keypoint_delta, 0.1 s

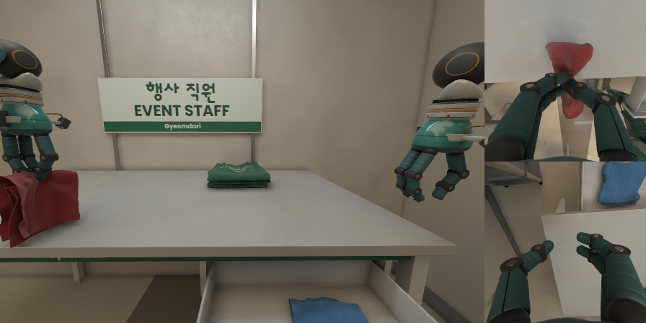R 386 114 325, 0 99 10, -100 0 1, 35, tips 0 -27 146, 12 25 147, -12 25 147. L -465 81 357, 0 100 1, 100 0 -9, 0, tips 0 9 145, 12 -2 146, -12 -3 146. Base. Head 0 9. Camera 1021, 0 15 99, 100 0 0

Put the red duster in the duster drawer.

R500500500504500500495500500t500501500i500500500m500500500 L503483499t500474484i500519489m500520489 E499500
